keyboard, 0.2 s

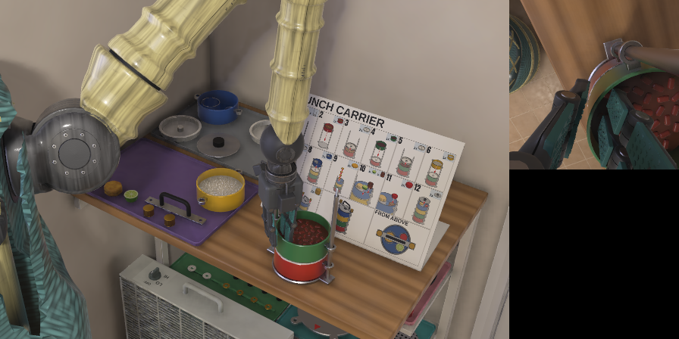R 75 1013 1177, 2 100 2, 95 -2 30, 22. Base. Camera 1985, 1 59 81, 100 -2 0

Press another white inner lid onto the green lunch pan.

-
